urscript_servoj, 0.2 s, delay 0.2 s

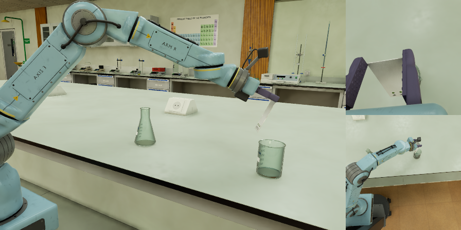R joints 46 35 -2 78 -85 20 -98, 519 -589 229, 35 -84 -42, -92 -39 2, 49. Torso joints 410. Camera -197 -723 322, 83 52 -21, 54 -84 2
servoj([0.8062, 0.6187, -0.0360, 1.3527, -1.4796, 0.3567, -1.7017])
rq_move(81)
set_torso([0.410])

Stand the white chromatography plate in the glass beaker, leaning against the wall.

servoj([0.7660, 0.6319, -0.1258, 1.3963, -2.1057, 0.3086, -1.0438])
rq_move(98)
